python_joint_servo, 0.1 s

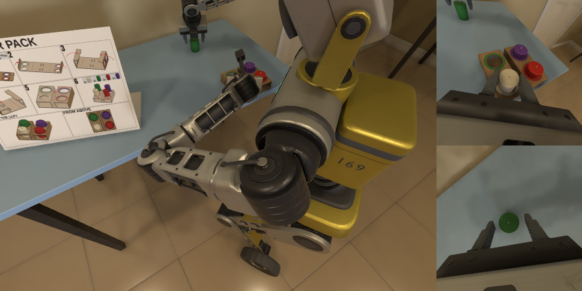R joints 109 42 -124 78 77 -72 -87, 586 -380 854, 29 -41 -86, -82 -57 0, 63. L joints 61 2 -88 122 21 -66 -128, 274 -210 861, 32 -79 -52, -92 -38 0, 40. Torso joints 292. Base. Camera 62 370 1336, 28 -50 -82, -88 -47 -2
right.servo_j([1.902, 0.737, -2.161, 1.353, 1.349, -1.264, -1.521])
right.gripper.move(0.063)
left.servo_j([1.071, 0.041, -1.539, 2.128, 0.370, -1.146, -2.227])
left.gripper.move(0.040)
torso.move(0.292)
base.move(0.000, 0.000, 0.000)

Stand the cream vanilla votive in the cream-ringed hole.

right.servo_j([1.890, 0.734, -2.155, 1.331, 1.350, -1.258, -1.537])
right.gripper.move(0.034)
left.servo_j([1.060, 0.045, -1.551, 2.122, 0.353, -1.134, -2.226])
left.gripper.move(0.054)
